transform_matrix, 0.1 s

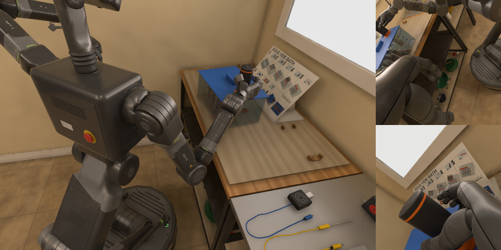R 538 -360 268, 86 51 -7, 51 -86 3, 81, tips 15 -2 124, 21 95 126, 4 95 126, -13 95 121, -28 95 107. L 298 356 268, 0 0 -100, 9 100 0, 68, tips 15 -5 124, 24 -88 125, 6 -89 126, -10 -40 66, -22 -39 60. Base. Camera -343 -504 719, 68 33 -66, 47 -88 4
right matrix: 0.042 0.510 0.859 0.538 0.057 -0.860 0.507 -0.360 0.997 0.027 -0.065 0.268; gripper: 0.081; thumb: 0.015 -0.002 0.124; index: 0.021 0.095 0.126; middle: 0.004 0.095 0.126; ring: -0.013 0.095 0.121; little: -0.028 0.095 0.107
left matrix: -0.996 0.089 0.001 0.298 0.089 0.996 -0.002 0.356 -0.002 -0.002 -1.000 0.268; gripper: 0.068; thumb: 0.015 -0.005 0.124; index: 0.024 -0.088 0.125; middle: 0.006 -0.089 0.126; ring: -0.010 -0.040 0.066; little: -0.022 -0.039 0.060
base: 0.000 0.000 0.000

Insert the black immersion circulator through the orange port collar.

right matrix: 0.043 0.511 0.858 0.511 0.056 -0.859 0.509 -0.376 0.997 0.026 -0.066 0.269; gripper: 0.082; thumb: 0.015 -0.002 0.125; middle: 0.004 0.095 0.125; little: -0.028 0.096 0.107
left matrix: -0.996 0.089 0.001 0.298 0.089 0.996 -0.001 0.356 -0.001 -0.001 -1.000 0.268; index: 0.024 -0.089 0.125
